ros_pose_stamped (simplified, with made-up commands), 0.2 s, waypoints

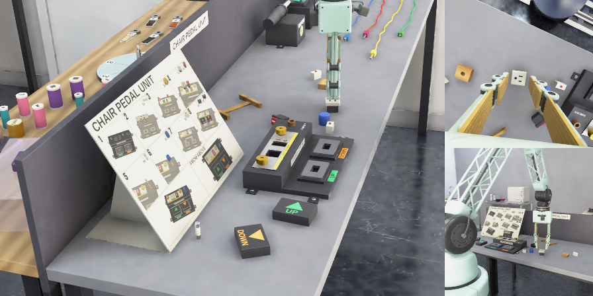R 673 -87 73, 0 1 -100, -25 97 1, 52. Camera 274 1689 864, 33 -82 -47, -94 -35 -6
pose: {position: {x: 0.6729, y: -0.0867, z: 0.0729}, orientation: {x: -0.127, y: 0.992, z: 0.005, w: 0.001}}
gripper: {position: 0.0518}

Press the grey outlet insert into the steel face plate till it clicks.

pose: {position: {x: 0.6731, y: -0.0867, z: 0.0727}, orientation: {x: -0.127, y: 0.992, z: -0.001, w: 0.001}}
